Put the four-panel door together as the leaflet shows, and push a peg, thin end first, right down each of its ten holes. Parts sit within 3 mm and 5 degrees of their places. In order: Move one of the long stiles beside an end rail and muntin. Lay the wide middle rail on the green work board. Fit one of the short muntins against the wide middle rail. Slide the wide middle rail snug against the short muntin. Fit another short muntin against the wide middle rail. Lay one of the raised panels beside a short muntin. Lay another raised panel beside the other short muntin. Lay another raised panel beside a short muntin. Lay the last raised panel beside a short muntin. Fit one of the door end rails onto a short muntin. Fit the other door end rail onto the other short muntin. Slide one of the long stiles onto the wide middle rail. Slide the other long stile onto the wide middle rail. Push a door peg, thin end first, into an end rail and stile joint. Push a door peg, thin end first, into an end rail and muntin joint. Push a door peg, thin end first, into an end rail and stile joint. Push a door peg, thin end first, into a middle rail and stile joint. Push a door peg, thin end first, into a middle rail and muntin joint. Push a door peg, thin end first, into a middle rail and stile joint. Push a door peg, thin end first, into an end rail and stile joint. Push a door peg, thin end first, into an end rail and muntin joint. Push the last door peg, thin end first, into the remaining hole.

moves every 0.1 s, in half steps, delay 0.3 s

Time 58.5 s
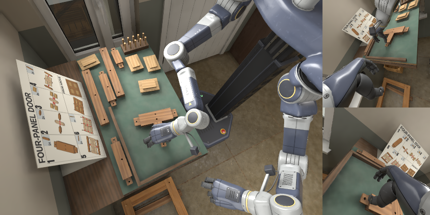C567 R513689288487599497403487478050t515514624i524580626m507579625r490540566l479539560e533648374 L566671243500600500594500465046t515484624i524423625m506423625r490460566l478461560e643663264

hold
hold
R499496511500486500500t500492500i500508500m500509500
R493494521502472499500t500491500i500509500e473504540
R488492533500458497500e461506564
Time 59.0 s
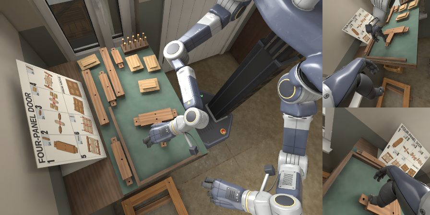C567 R513688288490599497403490478050t515514624i524580626m507579625r490540566l479539560e532646374 L566671243500600500594500465046t515484624i524423625m506423625r490460566l478461560e643663264

R486490540502446496500e458510582
R485492542502442496500e463510586
R487492541502442496500e472508581
R489494537503444498500e480504572
